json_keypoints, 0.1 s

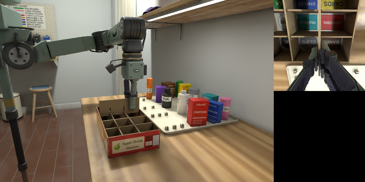R 634 -281 882, 0 0 -100, -7 100 0, 2. Base. Camera 495 -831 1082, 26 93 -26, 96 -27 2
{"arm": {"points": [633.8, -280.4, 1002.0, 634.9, -291.8, 882.0, 633.4, -269.7, 881.9]}, "base": [0.0, 0.0, 0.000]}

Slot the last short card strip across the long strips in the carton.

{"arm": {"points": [633.8, -280.5, 987.2, 635.0, -290.9, 867.3, 633.6, -270.9, 867.2]}, "base": [-0.1, 0.0, 0.000]}
